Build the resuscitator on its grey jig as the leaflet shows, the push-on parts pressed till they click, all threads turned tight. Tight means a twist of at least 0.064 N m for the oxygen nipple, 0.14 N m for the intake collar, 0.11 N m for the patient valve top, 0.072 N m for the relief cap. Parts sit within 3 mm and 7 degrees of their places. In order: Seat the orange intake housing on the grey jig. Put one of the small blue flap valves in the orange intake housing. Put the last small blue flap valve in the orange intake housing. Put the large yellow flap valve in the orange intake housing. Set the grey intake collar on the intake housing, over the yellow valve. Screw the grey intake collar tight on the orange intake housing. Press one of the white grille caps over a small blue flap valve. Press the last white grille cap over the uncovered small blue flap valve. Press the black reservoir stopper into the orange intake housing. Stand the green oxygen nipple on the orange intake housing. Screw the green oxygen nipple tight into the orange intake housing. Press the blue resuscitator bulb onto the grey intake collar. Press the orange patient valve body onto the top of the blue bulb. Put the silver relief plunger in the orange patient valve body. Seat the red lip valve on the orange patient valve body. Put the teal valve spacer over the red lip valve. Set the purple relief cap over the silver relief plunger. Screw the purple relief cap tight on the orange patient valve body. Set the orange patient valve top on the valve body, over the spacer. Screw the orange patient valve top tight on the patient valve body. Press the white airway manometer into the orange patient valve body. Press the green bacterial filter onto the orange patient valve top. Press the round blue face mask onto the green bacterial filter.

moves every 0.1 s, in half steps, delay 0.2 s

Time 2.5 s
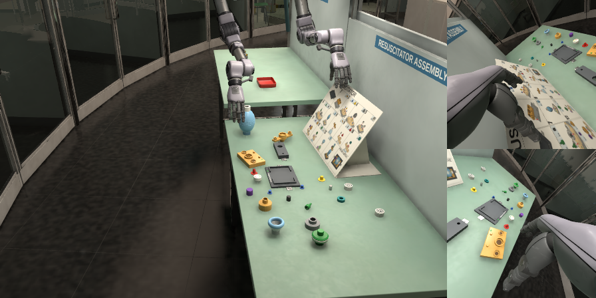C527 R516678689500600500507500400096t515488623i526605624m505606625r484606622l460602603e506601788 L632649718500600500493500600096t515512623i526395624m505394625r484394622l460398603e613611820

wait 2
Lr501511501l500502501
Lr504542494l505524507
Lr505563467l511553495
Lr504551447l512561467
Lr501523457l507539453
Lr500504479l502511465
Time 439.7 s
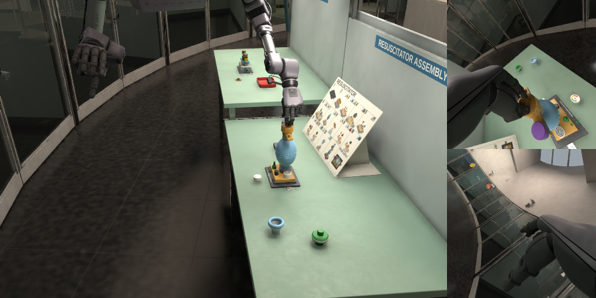C527 R418576497500566424540431440096t515488623i526605624m505606625r484606622l460602603e376593614 L563662630501600500502500600013t516469624i522440625m505441625r488457556l472459551e538562710

L501500502501594502500
L501500502502600503500
L503500501502606503500
L500500500501606502500
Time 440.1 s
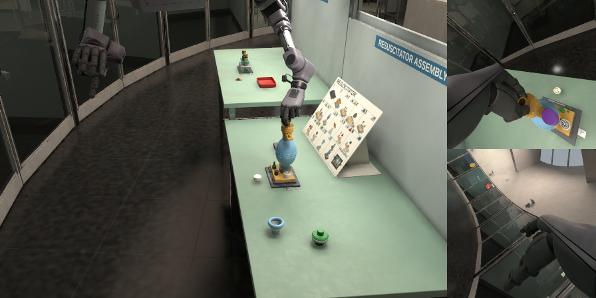C527 R418576497500565424540431440096t515488623i526605624m505606625r484606622l460602603e376593614 L563662630502600500562499579013t515468624i522440625m505440625r488457556l472459551e553560702

L500500500503608501500
L503500501503608501500
L502500499503606501500
L502500499502606499500
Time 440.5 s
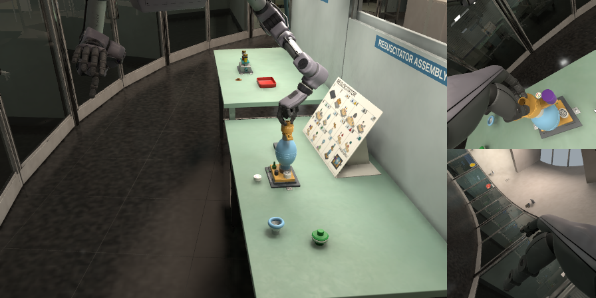C527 R418576497500565424540431440096t515488623i526605624m505606625r484606622l460602603e376593614 L563662630501600499600500509013t515469624i522440625m505440625r488457556l472459551e549575688

L502500499504576500500
L499498498504532500500
hold
L500500500
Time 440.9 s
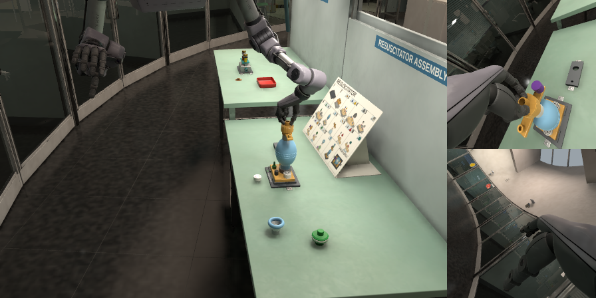C527 R417576497500565424540431440096t515488623i526605624m505606625r484606622l460602603e376593614 L563662630500600499582500442013t515469624i522440625m505440625r488457556l472459551e538588674

Lt503479493i499513495
Lt501490497i500506498m500504498
Lt500501500i500499500m500499500
L500500500500498500500
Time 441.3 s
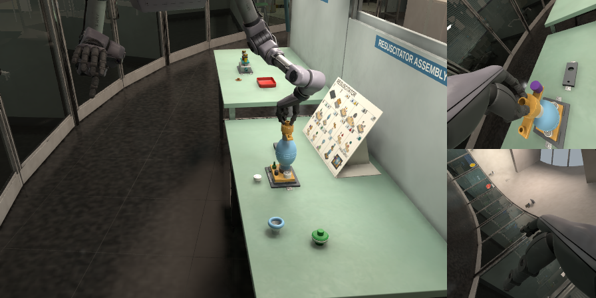C527 R418576497500566424540431440096t515488623i526605624m505606625r484606622l460602603e376593614 L563662630500600500580500439014t515469624i522440625m505440625r488457556l472459551e537588673

Lm500499500
L501500502500498500500t500500499i500499500m500499500
L500500500500496500500t500501500i500498500m500498500
L500500500500490500500t500505500i501493500m500494500r500501502l500501501
L500500500500480500500t500505500m500494500r500501505l500501504
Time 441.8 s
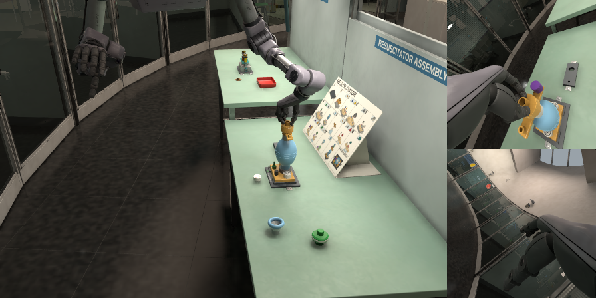C527 R418576497500566424540431440096t515488623i526605624m505606625r484606622l460602603e376593614 L563662630500600500580500440018t515471624i522438626m505438625r488457556l472459551e537588673

L501500502500452500500t500503500r500501505l500501504
L500500500500420500500i500499500r500501505l500501504
L499500503500400500500t500499500r500501505l500501504
L498498501498394501500r500501504l500501504
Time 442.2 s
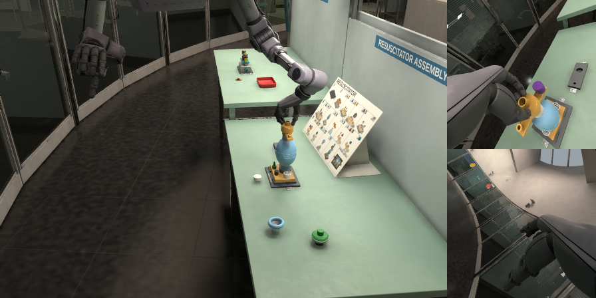C527 R417576497500565424540431440096t515488623i526605624m505606625r484606622l460602603e376593614 L563662630500600500590500457028t514475624i522432626m505432625r488458560l472461554e541585676

L498498501497396499500r500501503l500501504
L499500498497394499500l500501502
L499500498498394501500
L500500500498396501500
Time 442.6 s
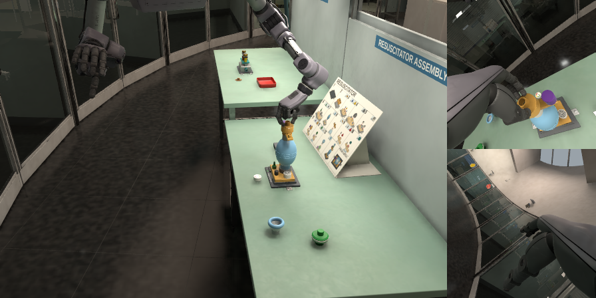C527 R418576497500566425540431440096t515488623i526605624m505606625r484606622l460602603e375593614 L563662630501600501595499532028t515475624i522432626m505432625r489459565l473462559e551571692

L500500500497400499500
L498500501497410499500
L497500499499416498500
L499500498499422498500
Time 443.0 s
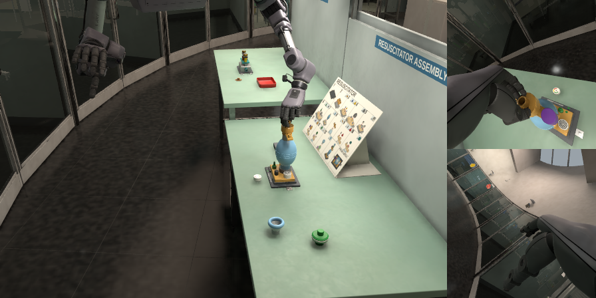C527 R418576497500566425540431440096t515488623i526605624m505606625r484606622l460602603e375593614 L563662630500600501545499589028t515475624i522432626m505432625r489460566l473462559e551559704

L498500497496426498500
L499498498498426497500
L497500499499426498500
L499502498499424498500
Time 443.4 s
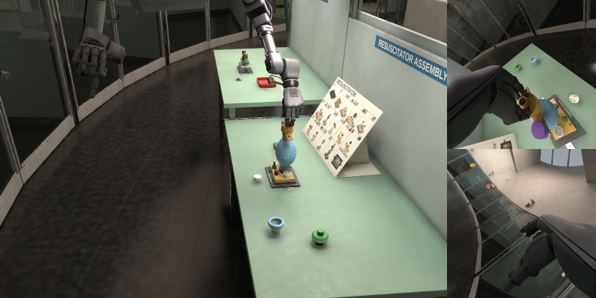C527 R418576497500566424540431440096t515488623i526605624m505606625r484606622l460602603e376593614 L563662630499600501487499599028t515475624i522432626m505432625r489460566l473462559e534564711

L499502498501416497500
L499500498501406497500
L501500497501398497500
L502500499501396497500
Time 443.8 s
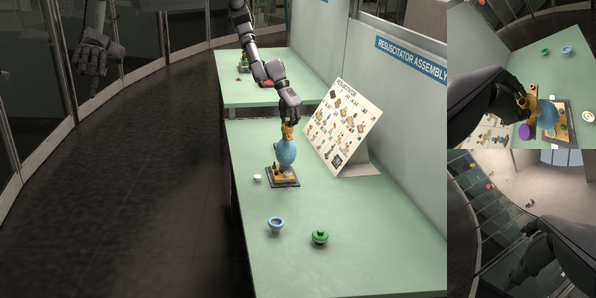C527 R418576497500566424540431440096t515488623i526605624m505606625r484606622l460602603e376593614 L563662630499600501435499576028t515475624i522432626m505432625r489460566l473462559e515572710

L502500499501396497500
L500500500502396499500
L500500500502398499500
L500500500502396499500
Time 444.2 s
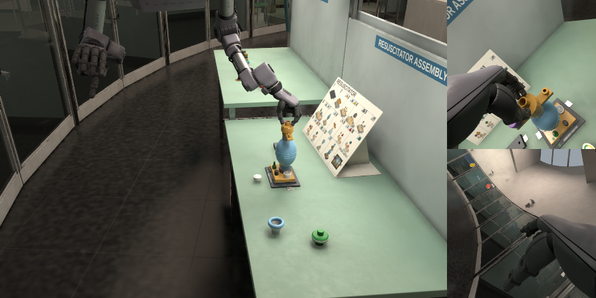C527 R418576497500565424540431440096t515488623i526605624m505606625r484606622l460602603e376593614 L563662630499600499400499507028t515475624i522432626m505432625r489460566l473462559e500583697

L500500500503396501500
L502498499503396501500
L500498500503426501500
L500498500503468501500
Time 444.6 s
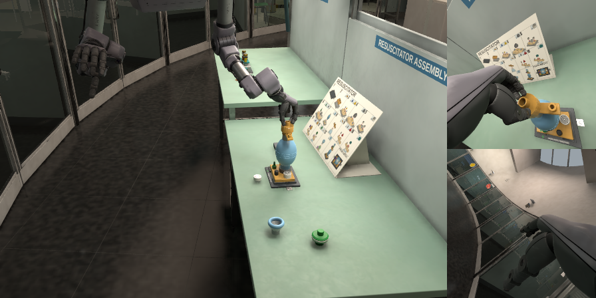C527 R418576497500565424540431440096t515488623i526605624m505606625r484606622l460602603e376593614 L564662630500600499424499435028t515475624i522432626m505432625r489460566l473462559e500593679

hold
L500500500
Li500502500m500501500
Lt500496500i500505500m500504500
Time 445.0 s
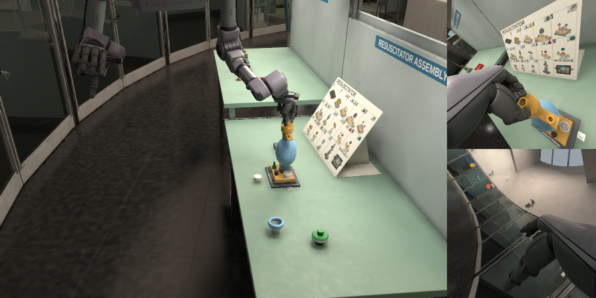C527 R418576497500566424540431440096t515488623i526605624m505606625r484606622l460602603e376593614 L564662630500600500450500413028t515475624i522432626m505432625r489460566l473462559e504595673

Lt500495500i499506500m500505500
L500502500500502500500i499506500m500505500
Lt500496500i499506500m500505500
L500500500500502500500t500501500m500505500
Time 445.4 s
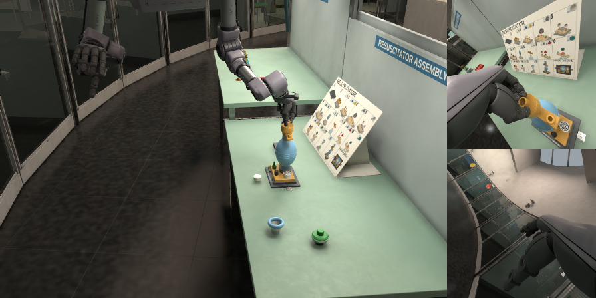C527 R418576497500566424540431440096t515488623i526605624m505606625r484606622l460602603e376593614 L564662630500600500450500414020t515471624i522437626m505436625r489460566l473462559e504595672

L500500500500504500500i500501499m500505500
L500500500500510500500t501496499i500504499m500501499
L500500500500520500500t502486497i499507498m500503498r500500499l500500499
L497500499500548500500t502480494i499510497m500506496r500500497l500500497
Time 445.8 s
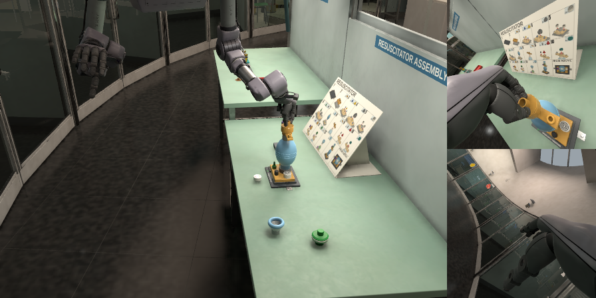C527 R418576497500566424540431440096t515488623i526605624m505606625r484606622l460602603e376593614 L564662630500600500447500415017t514473625i522440626m505440626r489460566l473462559e504595673

L498500501500582500500i499510497
L498500501500600500500t501482494i499512496m500508497r500500497
L500500500500602500500t501480493i499513495m500509496r500500497l500500498
L500500500498604501500t502478493i499514495m500510496l500500498
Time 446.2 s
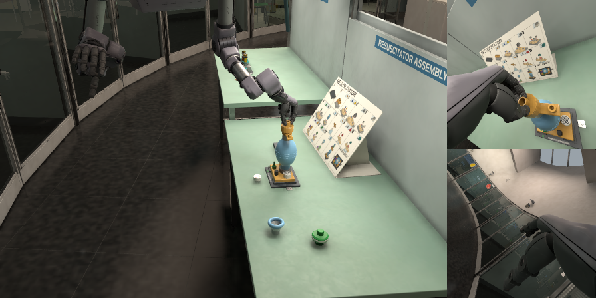C527 R418576497500566424540431440096t515488623i526605624m505606625r484606622l460602603e376593614 L563662630500600500415500447014t515469624i522440626m505440625r489460563l473462557e499592680

L498500501498606501500t502478492r500500497l500500498
L498500501497606499500r500499497l500499498
L498500501498604501500l500499498
L499500503498598501500
